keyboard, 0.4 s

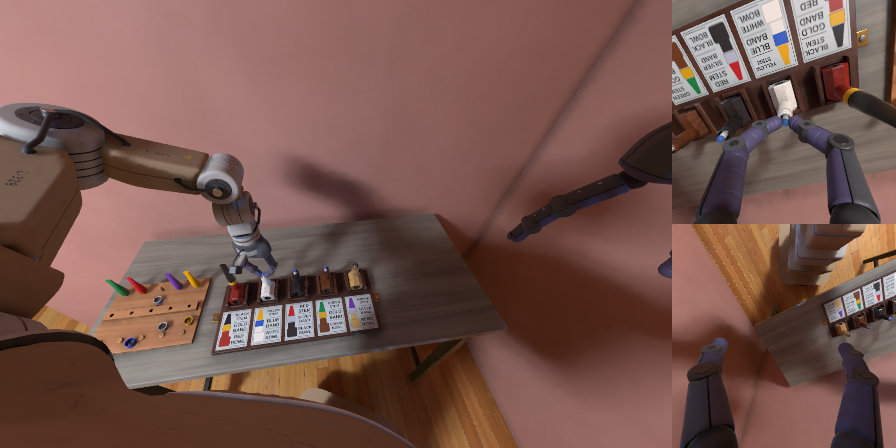R 295 203 161, 0 100 0, -94 0 34, 126, tips 0 -74 146, 0 74 147. L -203 539 343, 2 100 -1, -99 2 12, 5, tips 0 13 146, 0 -9 147. Base. Head 20 45. Camera 651, 0 71 70, 100 0 0

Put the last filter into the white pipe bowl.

L> r6 q1 z35 thumb 0 16 0 index 0 -20 -1
